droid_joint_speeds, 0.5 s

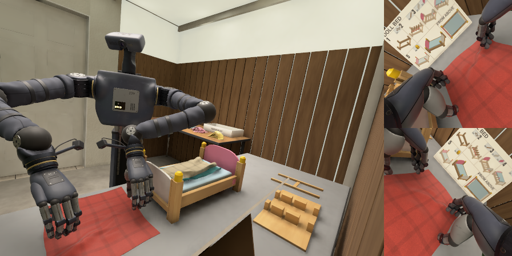R joints 73 38 -92 86 72 -38 8, 608 -103 45, 3 2 -100, 71 71 4, 59, tips 15 10 124, 21 83 125, 4 83 125, -13 84 122, -28 86 109. L joints 83 22 -110 106 39 -83 112, 527 63 46, 3 1 -100, -96 -29 -4, 58, tips 15 -10 124, 21 -83 125, 4 -83 125, -13 -83 122, -28 -85 109. Torso joints 669. Base. Camera 1072 52 390, -94 31 -16, 29 95 13

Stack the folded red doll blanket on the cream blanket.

[-0.01, -0.01, 0.00, 0.00, -0.07, -0.02, 0.09, 0.39, 0.000, 0.000, 0.000, 0.000, 0.000, 0.000, 0.000, 0.000, 0.000, 0.000, 0.000, 0.000, 0.000, 0.000, 0.000, -0.02, 0.00, -0.01, -0.01, -0.02, 0.01, 0.01, 0.39, 0.000, 0.000, 0.000, 0.000, 0.000, 0.000, 0.000, 0.000, 0.000, 0.000, 0.000, 0.000, 0.000, 0.000, 0.000, 0.000, 0.000, 0.000, 0.000]
